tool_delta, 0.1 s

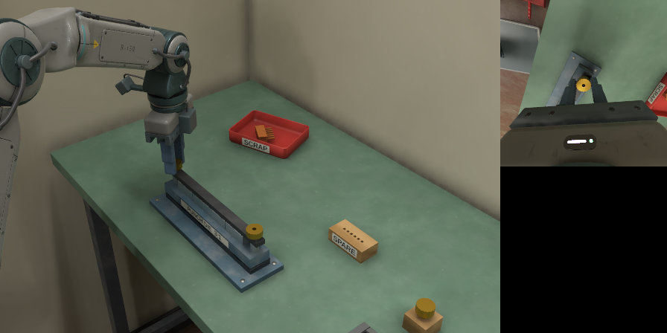R -154 639 941, -1 100 -1, 31 1 95, 28. Camera 730, -1 57 82, 100 2 0

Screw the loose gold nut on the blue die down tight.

R500500499500500552472
